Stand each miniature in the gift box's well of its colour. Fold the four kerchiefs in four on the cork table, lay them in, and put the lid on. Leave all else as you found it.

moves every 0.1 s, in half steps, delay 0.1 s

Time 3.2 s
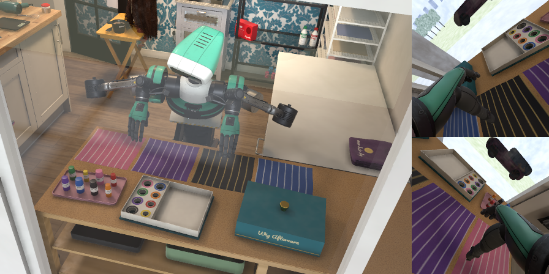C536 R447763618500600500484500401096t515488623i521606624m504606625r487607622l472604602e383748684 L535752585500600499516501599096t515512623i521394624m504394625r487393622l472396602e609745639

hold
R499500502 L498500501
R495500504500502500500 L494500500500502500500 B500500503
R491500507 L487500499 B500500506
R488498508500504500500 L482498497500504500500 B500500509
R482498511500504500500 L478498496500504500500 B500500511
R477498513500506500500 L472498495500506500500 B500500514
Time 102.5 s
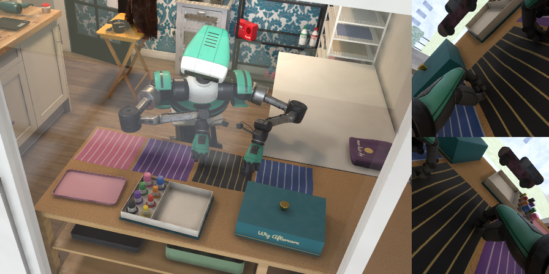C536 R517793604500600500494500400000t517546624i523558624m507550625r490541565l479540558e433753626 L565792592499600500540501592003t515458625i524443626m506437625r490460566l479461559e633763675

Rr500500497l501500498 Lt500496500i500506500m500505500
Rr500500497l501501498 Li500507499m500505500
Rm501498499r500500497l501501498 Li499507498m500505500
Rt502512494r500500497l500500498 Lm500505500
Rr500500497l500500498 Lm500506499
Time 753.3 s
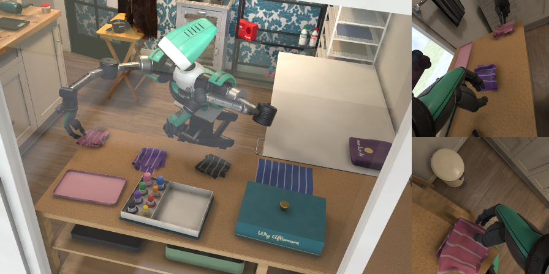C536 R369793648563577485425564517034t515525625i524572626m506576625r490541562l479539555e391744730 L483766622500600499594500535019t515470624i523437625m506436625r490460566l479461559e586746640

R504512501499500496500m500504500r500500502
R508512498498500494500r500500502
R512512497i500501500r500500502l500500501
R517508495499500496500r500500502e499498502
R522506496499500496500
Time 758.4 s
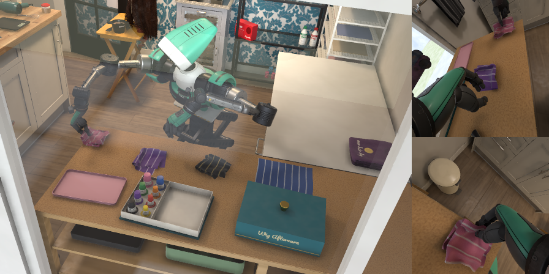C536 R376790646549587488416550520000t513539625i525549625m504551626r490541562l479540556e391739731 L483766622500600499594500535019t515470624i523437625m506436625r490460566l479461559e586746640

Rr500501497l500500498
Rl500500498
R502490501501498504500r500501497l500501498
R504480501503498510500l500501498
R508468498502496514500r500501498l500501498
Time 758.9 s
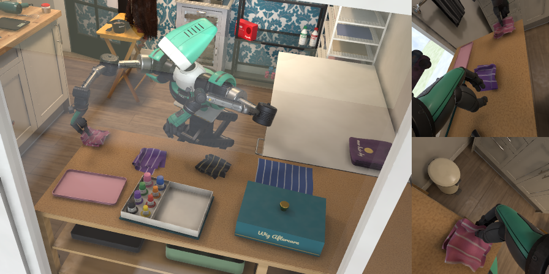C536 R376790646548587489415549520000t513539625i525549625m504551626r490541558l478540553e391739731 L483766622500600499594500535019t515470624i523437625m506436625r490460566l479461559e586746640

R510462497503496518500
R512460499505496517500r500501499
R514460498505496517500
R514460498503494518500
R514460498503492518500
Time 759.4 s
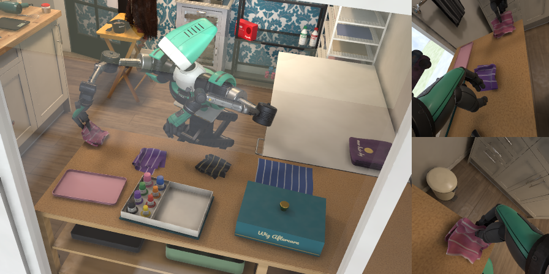C536 R378782646536593493409537518000t513539625i525549625m504551626r490543556l478541551e393734730 L483766622500600499594500535019t515470624i523437625m506436625r490460566l479461559e586746640

R514460498503492518500e512470499
R516460498503492518500
R516460498503492518500
R516464498502492516500
R514466498502492514500
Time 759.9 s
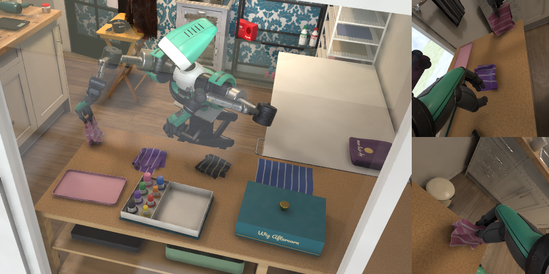C536 R381772645521598497403521513000t513539625i525549625m504551626r490543556l478541551e396727730 L483766622500600499594500535019t515470624i523437625m506436625r490460566l479461559e586746640

R514470498501492512500
R512476497501494510500
R508484498502496508500
R502492499
R501496502
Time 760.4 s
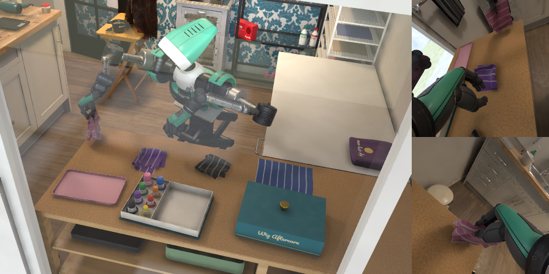C536 R384765645511599499401511507000t513539625i525549625m504551626r490543556l478541551e398724729 L483766622500600499594500535019t515470624i523437625m506436625r490460566l479461559e586746640

hold
hold
hold
hold
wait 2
R514498506498494501500
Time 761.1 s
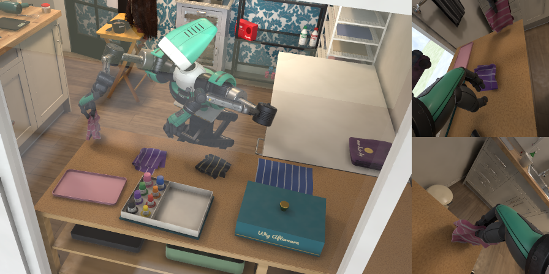C536 R384765645511599500401511507000t513539625i525549625m504551626r490543556l478541551e398724729 L483766622500600499594500535019t515470624i523437625m506436625r490460566l479461559e586746640

R532498512499488502500
R551498521499480502500e490486525
R563498526499476502500
R570498528499474502500
R570498528499472502500
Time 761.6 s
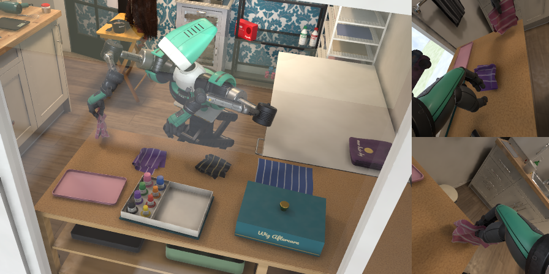C536 R394765649509600499401509493000t513539625i525549625m504551626r490543556l478541551e396722734 L483766622500600500594500535019t515470624i523437625m506436625r490460566l479461559e586746640

R570500528501472502500
R570498528501472502500e496488522
R570498526499472502500
R570498526499472502500
R570500528499472502500
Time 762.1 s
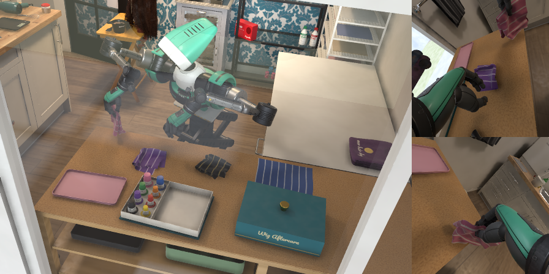C536 R411765656505600500405505469000t513540625i525549625m504551626r490543556l478541551e394719741 L483766622500600499594500535019t515470624i523437625m506436625r490460566l479461559e586746640

R570500528501472502500
R570498528499472502500
R570498528499472504500e505488505
R570498528499472504500e507484504
R570500526501474502500e508486500
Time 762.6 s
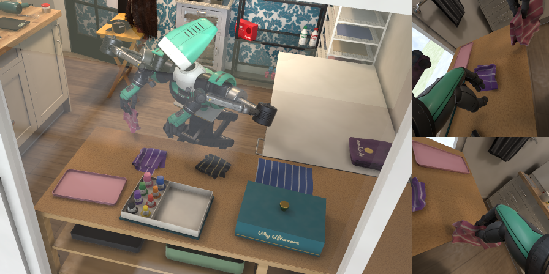C536 R429765663502600500415501447000t513540625i525549625m504551626r490543556l478541551e394718743 L483766622500600499594500535019t515470624i523437625m506436625r490460566l479461559e586746640

R563500524500476500500
R554500522501478502500
R540498518501482502500
R530498512500488500500
R516500506
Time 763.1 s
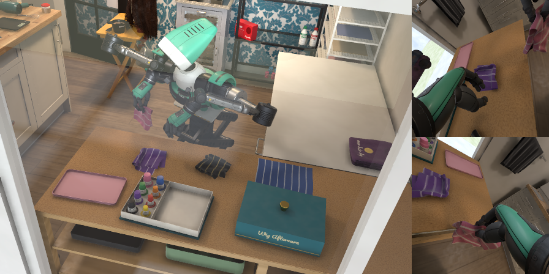C536 R442765668500600500427500432000t513540625i525549625m504551626r490543556l478541551e396715742 L483766622500600499594500535019t515470624i523437625m506436625r490460566l479461559e586746640

hold
hold
hold
hold
B500500502
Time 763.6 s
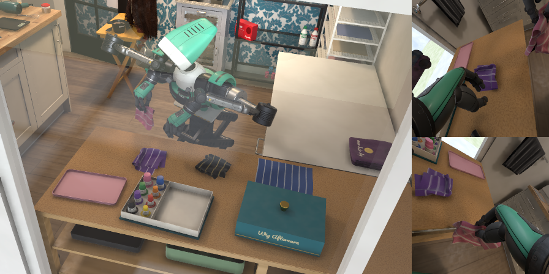C536 R444765669500600500427500431000t513540625i525549625m504551626r490543556l478541551e396715742 L483766622500600499594500535019t515470624i523437625m506436625r490460566l479461559e586746640

B499500511
B497500525
R502498501 B494500540
B492501553
B491501564
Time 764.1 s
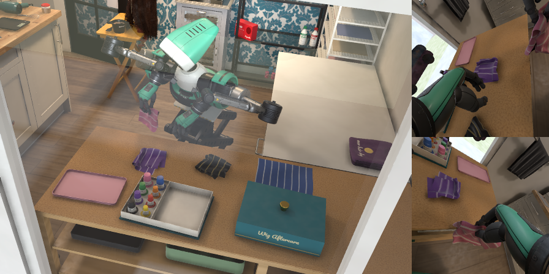C536 R451765664501600500433501426000t513540625i525549625m504551626r490543556l478541551e397715736 L494766621500600500591500542019t515470624i523437625m506436625r490460566l479461559e593746645

B490500573
B490500578
B489500580
B489501578
B490500574
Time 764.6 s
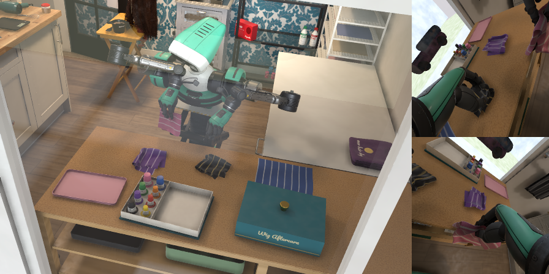C536 R479765655500600500454500411000t513540625i525549625m504551626r490543556l478541551e408715711 L532766624500600500577500564019t515470624i523437625m506436625r490460566l479461559e620746672

B492500566
B493500555
B494501541
B496501526
B498500512
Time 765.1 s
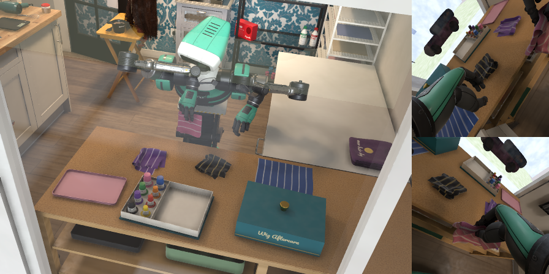C536 R502765653500600500472500404000t513540625i525549625m504551626r490543556l478541551e422715693 L559766633500600499563501578019t515470624i523437625m506436625r490460566l479461559e638746699

hold
hold
hold
hold
hold
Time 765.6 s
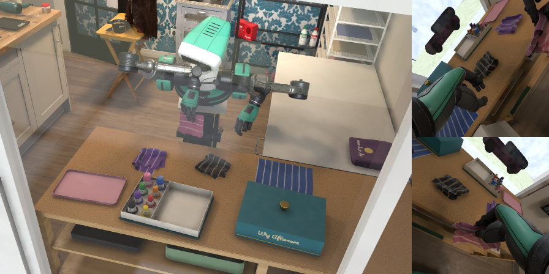C536 R503765653500600500473500404000t513540625i525549625m504551626r490543556l478541551e424715691 L560766634500600499562500578019t515470624i523437625m506436625r490460566l479461559e639746702

hold
hold
hold
hold
hold
hold
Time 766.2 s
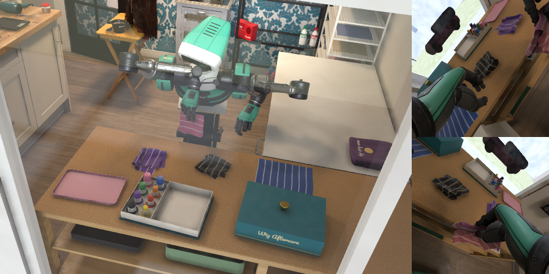C536 R503765653500600500473500404000t513540625i525549625m504551626r490543556l478541551e424715691 L560766634500600499562500578019t515470624i523437625m506436625r490460566l479461559e639746702

hold
R500508500
R502518501502500499500
R502530501504498499500
R502538501504498499500
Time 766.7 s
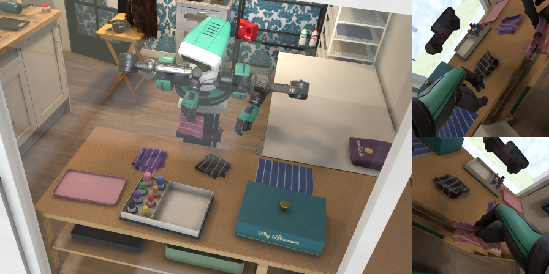C536 R503767654501600501473501404000t513540625i525549625m504551626r490543556l478541551e424716691 L560766634500600499562500578019t515470624i523437625m506436625r490460566l479461559e639746702

R502542499504498499500
R504542499504498499500
R504542499504498499500
R501542498506498498500
R499538490506500498500e498514492
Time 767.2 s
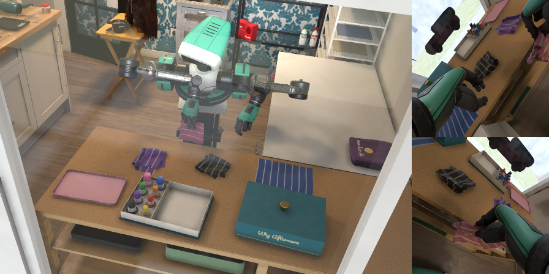C536 R504778653501600505475505403000t513540625i525549625m504551626r490543556l478541551e424721688 L560766634500600499562500578019t515470624i523437625m506436625r490460566l479461559e639746702

R497534480508500498500e496512495
R496526470510500497500
R492518463513500496500
R490512457513500496500
R490510457513500496500
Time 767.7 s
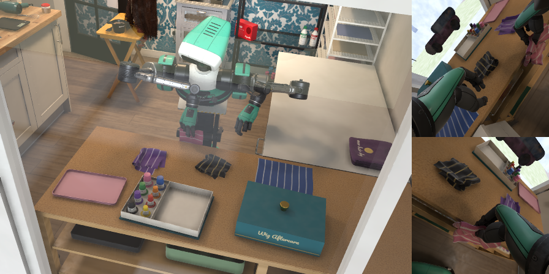C536 R503785647503599514476514404000t513540625i525549625m504551626r490543556l478541551e424725686 L560766634500600499562500578019t515470624i523437625m506436625r490460566l479461559e639746702

R491510459512500497500
R491508459512500497500
R490508457512500497500
R490506455512500497500
R490506457513500496500
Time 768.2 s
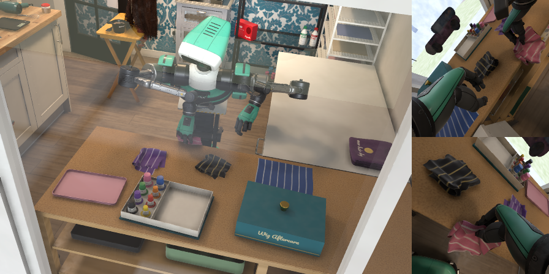C536 R500787637506597525476526406000t513540625i525549625m504551626r490543556l478541551e424730684 L560766634500600499562500578019t515470624i523437625m506436625r490460566l479461559e639746702

R490506457513500496500e510508491
R490506457513500496500
R488504456513500496500
R488506456513500496500
R490506457513500496500
